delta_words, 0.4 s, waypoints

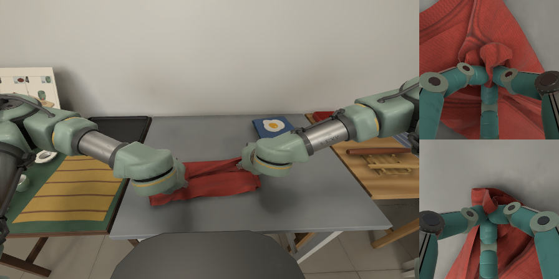R 136 459 405, -2 77 64, 3 64 -77, 2, tips 0 -10 144, 8 3 143, -7 4 143. L -110 454 325, -2 84 54, 1 -54 84, 2, tips 0 10 144, 8 -4 143, -8 -4 143. Base. Camera 486, 0 67 75, 100 0 0

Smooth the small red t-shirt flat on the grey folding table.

R up 2 near 3 tipnear 3 open 20t500490503i509507504m490507504 L up 1 near 2 tipnear 2 open 21t500511503i510493503m490493503 B500500500
